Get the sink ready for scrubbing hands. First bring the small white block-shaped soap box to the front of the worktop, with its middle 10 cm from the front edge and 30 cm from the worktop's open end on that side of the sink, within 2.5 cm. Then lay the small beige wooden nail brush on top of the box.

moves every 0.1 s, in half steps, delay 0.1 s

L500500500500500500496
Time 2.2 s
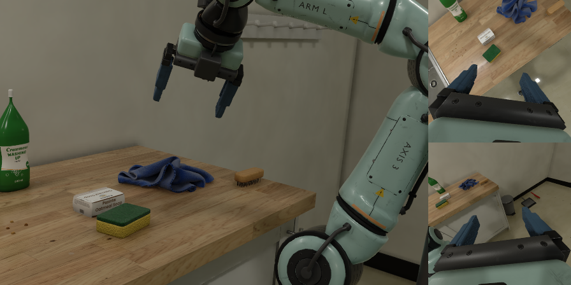C513 R633559461455536582589509544094e631512349 L492537469473583549596522515094e578512426

L493506507499502499500
L481516515497508500500
L463534534494514500500
L444550549490520499500
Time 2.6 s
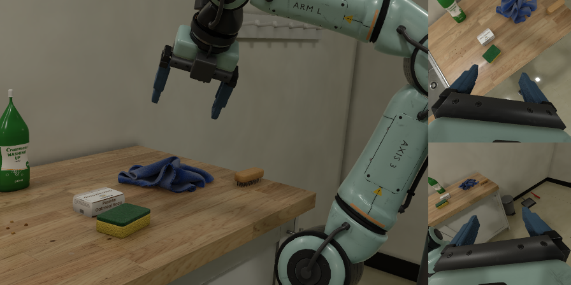C513 R633559461455536582589509544094e631512349 L490539471475584549597522512090e576511427

L432562562487526498500
L425566566487528498500
L423568567489530500500
L426568567489530500500
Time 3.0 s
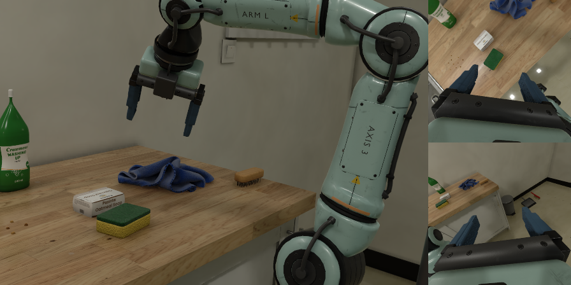C513 R633559461455536582589509544094e631512349 L478550482483587545598521495090e561507431

L426568567490530499500
L426570567490530499500
L426570567492530497500
L429572567492532497500
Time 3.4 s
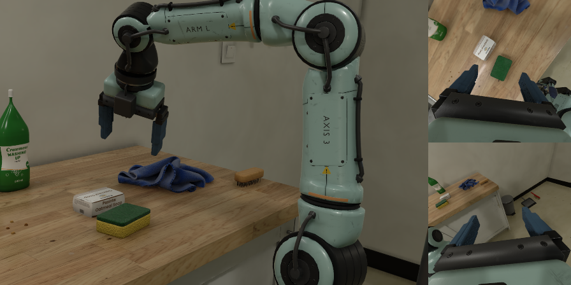C513 R633559461455536582589509544094e631512349 L465562494493591542595519475090e541506442

L432572567492532497500
L432574567493532499500
L437576565494532497500
L444576560496530496500
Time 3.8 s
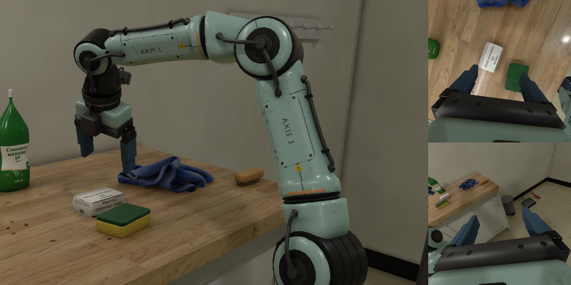C513 R633559461455536582589509544094e631512349 L452575506503593537588515455090e522513457

L457566548497524497500
L474550534499518499500
L490530518
L497514508500506500500
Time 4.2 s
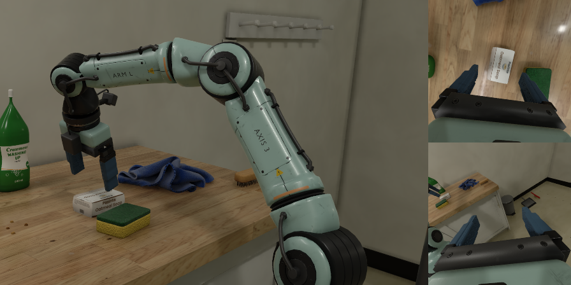C513 R633559461455536582589509544094e631512349 L445587514510593534580512442090e509524468

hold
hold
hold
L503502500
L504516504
